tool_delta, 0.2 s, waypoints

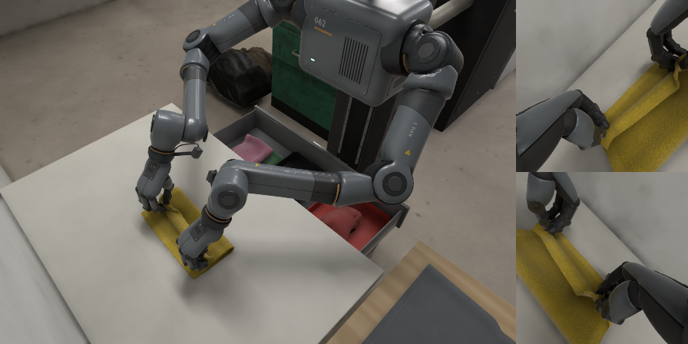R -252 794 607, 7 99 9, -57 11 -82, 1, tips 18 44 120, 25 62 124, 6 60 124, -13 56 121. L -138 790 453, 9 99 7, 85 -11 52, 0, tips 16 -48 119, 24 -55 123, 6 -55 124, -13 -52 121. Base. Camera 953, 0 74 67, 100 0 0

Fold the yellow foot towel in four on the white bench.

R498503507501499501499t501515493i499486495m500494497r500500500 L499495508500500500500t504487494i499511495m500506497r500499500 B500500500
